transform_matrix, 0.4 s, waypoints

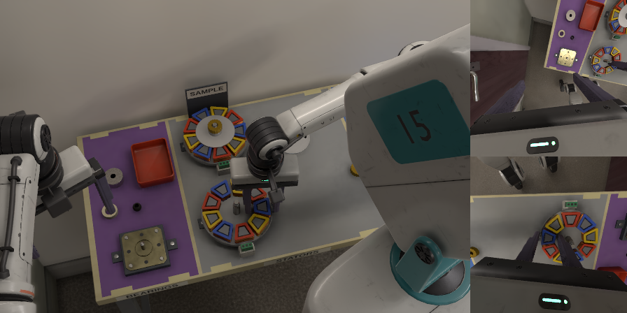R 427 -20 42, 0 0 -100, 52 86 0, 49. L 480 340 284, 0 0 -100, 0 -100 0, 128. Camera -10 344 1140, 44 -30 -85, -57 -82 -1
right matrix: -0.856 0.518 -0.002 0.427 0.518 0.856 0.003 -0.020 0.003 0.002 -1.000 0.042; gripper: 0.049
left matrix: 1.000 0.001 0.000 0.480 0.001 -1.000 0.000 0.340 0.000 0.000 -1.000 0.284; gripper: 0.128

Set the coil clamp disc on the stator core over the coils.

right matrix: -0.884 0.467 0.000 0.450 0.467 0.884 0.004 -0.052 0.002 0.003 -1.000 0.066
